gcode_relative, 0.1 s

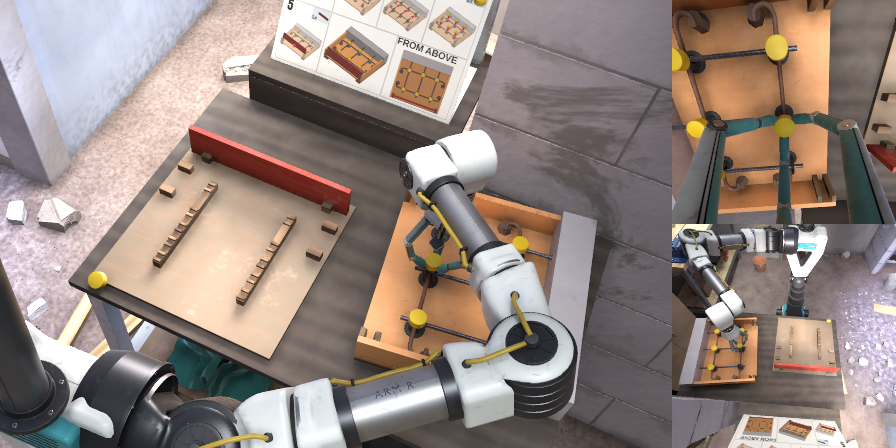R 586 -366 98, 0 0 -100, 51 86 0, 25, tips 0 -18 199, 17 10 199, -17 10 199. Base. Camera -187 -400 1243, 55 16 -82, 37 -93 6

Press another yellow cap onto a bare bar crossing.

G91 G1 X-0.1 Y-0.9 Z-3.5 A0.0 B0.0 C0.0 S10.9
M100 (index) -0.6 1.1 0.3
